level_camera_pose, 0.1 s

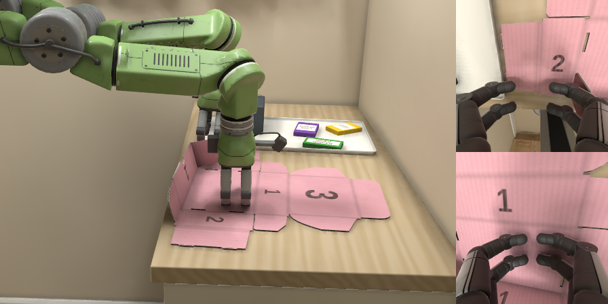R 27 478 1075, 2 99 16, -2 16 -99, 12, tips 18 -14 130, 18 15 131, -18 14 130, -18 -14 131. L -25 442 1307, -4 99 11, -10 10 -99, 48, tips 18 32 131, 18 -32 131, -18 -32 131, -18 32 130. Base. Camera 481, 1 34 94, 100 -3 0
R507619519502599516498516401012t500500500i500500500m500500500r500500500 L494611577496599511490510401048t500500500i500500500m500500500r500500500 B500500500

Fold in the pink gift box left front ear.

R505623518501599517498517402018t500500499i500505504m500518508 L496612569496599511490510401048i500501500
